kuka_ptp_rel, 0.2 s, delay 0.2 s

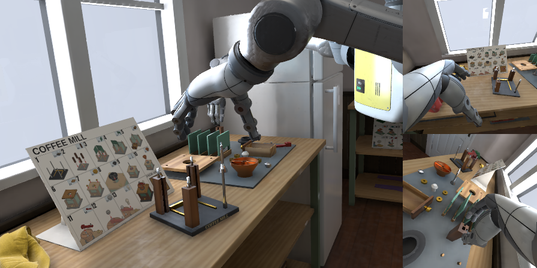R joints 67 91 -92 68 152 -62 -90, 533 -636 149, 0 0 -100, 51 86 0, 39, tips 14 23 134, 26 79 136, 7 79 135, -11 43 71. L joints 22 80 0 105 110 -67 12, 582 417 342, -9 -51 -86, -94 33 -10, 104, tips 9 10 133, 25 -112 135, 6 -113 135, -11 -113 131. Torso joints 751. Base. Camera 612 1021 473, 1 -97 -23, -100 1 -8

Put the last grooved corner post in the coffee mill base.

R: PTP_REL {A1 -2.10, A2 -1.08, A3 1.45, A4 -0.98, A5 -0.06, A6 0.09, A7 -1.01}
R: GRIP(39.9)
